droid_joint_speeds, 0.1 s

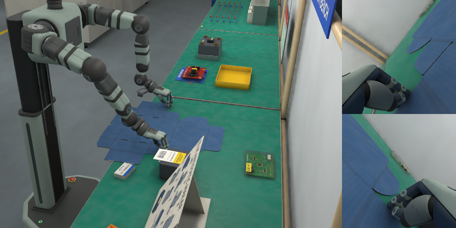R joints 81 19 33 79 3 52 -33, 592 -174 12, 35 -3 -94, 93 -8 35, 0, tips 12 39 101, 21 40 105, 3 40 105, -10 38 102. L joints 89 2 -7 97 -13 65 -7, 511 237 12, 36 1 -93, -93 0 -36, 0, tips 10 -40 102, 19 -39 104, 2 -42 106, -10 -38 102. Torso joints 836. Base. Camera 932 -1543 940, -20 86 -47, 97 23 2

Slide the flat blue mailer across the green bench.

[0.01, 0.01, -0.01, 0.04, 0.00, 0.03, 0.00, 1.00, 0.010, 0.005, 0.008, -0.006, -0.010, 0.000, 0.000, 0.000, 0.000, 0.000, 0.000, 0.000, 0.01, -0.01, -0.01, 0.04, -0.02, 0.02, 0.00, 0.99, 0.013, -0.006, 0.008, 0.000, 0.000, 0.000, 0.000, 0.000, 0.000, 0.000, 0.000, 0.000, 0.000, 0.000, 0.000, 0.00]
